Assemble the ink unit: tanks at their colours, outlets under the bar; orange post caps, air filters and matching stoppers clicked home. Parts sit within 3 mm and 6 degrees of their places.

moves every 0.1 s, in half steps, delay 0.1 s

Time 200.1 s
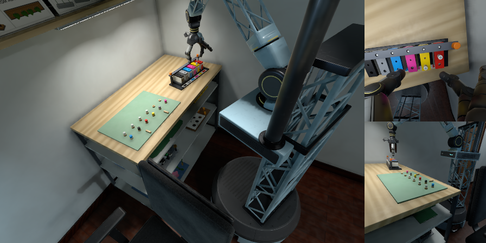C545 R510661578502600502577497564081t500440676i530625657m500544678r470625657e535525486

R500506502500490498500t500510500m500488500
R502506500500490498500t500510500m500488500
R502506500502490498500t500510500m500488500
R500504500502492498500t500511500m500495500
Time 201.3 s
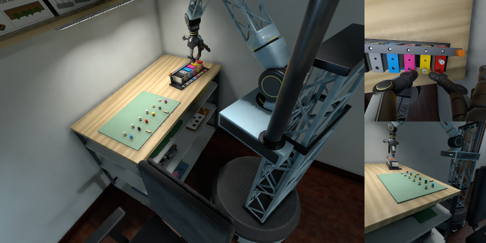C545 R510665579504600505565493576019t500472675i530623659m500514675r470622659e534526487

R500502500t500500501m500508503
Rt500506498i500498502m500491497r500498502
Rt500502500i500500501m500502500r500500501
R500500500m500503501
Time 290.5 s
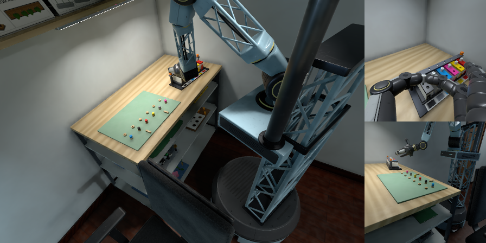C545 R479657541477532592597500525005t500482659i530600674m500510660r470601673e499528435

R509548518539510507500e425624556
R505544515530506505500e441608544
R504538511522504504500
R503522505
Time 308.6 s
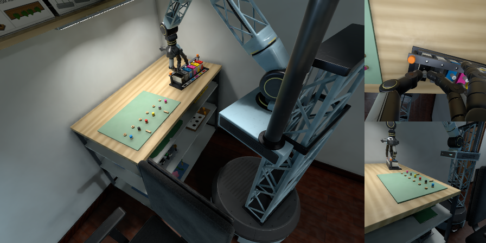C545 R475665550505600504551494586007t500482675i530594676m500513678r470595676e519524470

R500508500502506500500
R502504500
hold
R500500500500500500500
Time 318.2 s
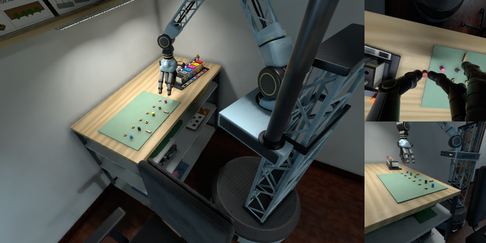C545 R468669512497600494460493409011t500481675i530595676m500515677r470597676e552522493

R559490592
R559492592
R561492592
R561490590
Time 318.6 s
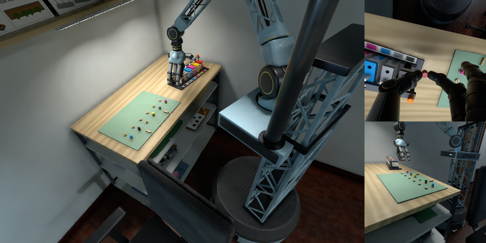C545 R481667531497600494460493409011t500481675i530595677m500515677r470595676e563523499

R561490590
R561490590
R561492592
R561492592
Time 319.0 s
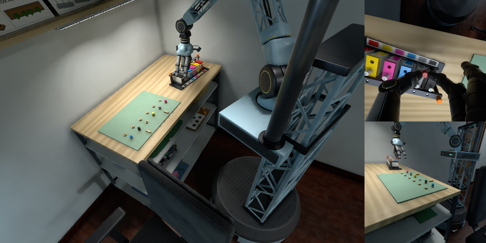C545 R494665550497600494460493409011t500481675i530595677m500515677r470595676e572526504

R559492592
R559490592
R561492592
R557496588e534532528
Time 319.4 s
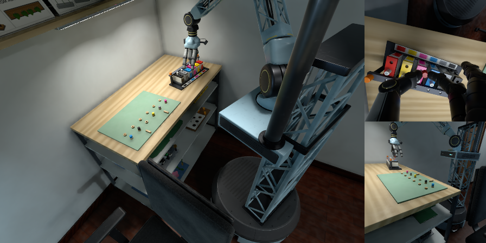C545 R506663570497600493460493409011t500481675i530595677m500515677r470595676e580531509

R550506574
R537516555
R522520534
R513520519
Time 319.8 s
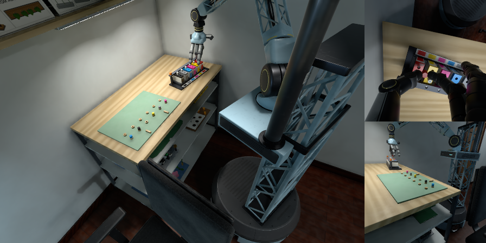C545 R517664585497600493460493409011t500481675i530595677m500515677r470595676e585538515

R506516509
R501508504
R500502500
hold
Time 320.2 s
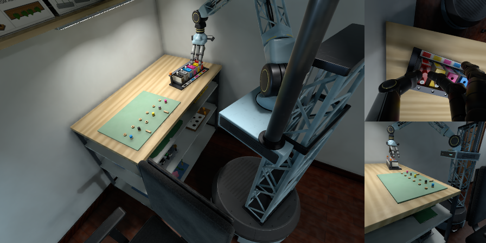C545 R518668588498600494460493409011t500481675i530595677m500515677r470595676e586540517

hold
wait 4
R498502498
R498504498
R498506498
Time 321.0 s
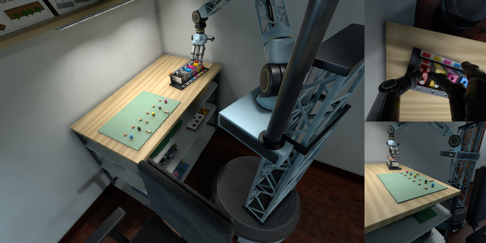C545 R518668588498600494460493409011t500481675i530595677m500515677r470595676e586540517

R498504500
R498504500
R498504500
R498506500
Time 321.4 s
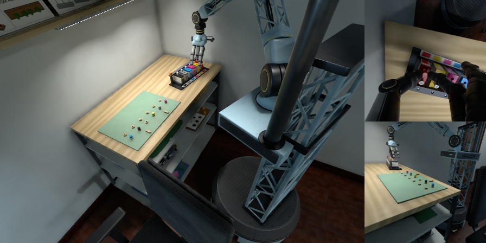C545 R518669588498600494460494409011t500481675i530595677m500515677r470595676e585541517

R498506500
R500504500
hold
hold
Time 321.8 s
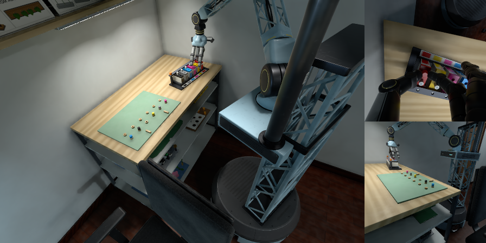C545 R518670588498600494460494409011t500481675i530595677m500515677r470595676e585541518

hold
R500500500t500504499m500494498
R500502500t500499500m500499500
Rm500501500
Rt500499500
Rt500499500m500501500
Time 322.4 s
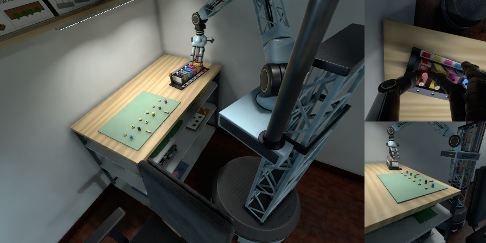C545 R518670588498600494460493409014t500480675i530595677m500517678r470595676e585541518

Rm500501500
Rt500495500i500502499m500505500r500502499
Rt500494500i500516491m500507500r500515492
Rt500495500i500519489m500506500r500520489
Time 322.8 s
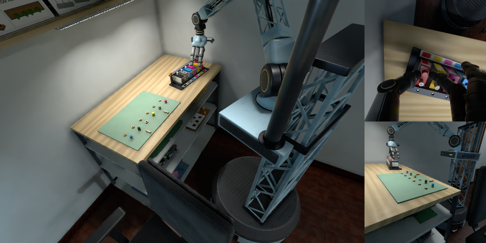C545 R518670588498600494460494409018t500477676i530595676m500519678r470596676e585541518

Rt500498500i500519488r500520488
R500494500502498500500i500516489r500516489
R500482500502494500500i500512491r500511491
R495468493500490500500
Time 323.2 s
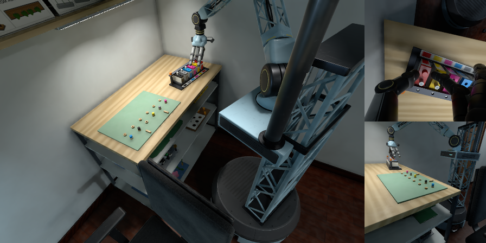C545 R518670588497600495461494408026t500474676i530619662m500524678r470619662e585541518

R484452477500484500500i500503497
R470452454500482500500r500502498
R452474426500486500500i500502498
R441500412i500504496
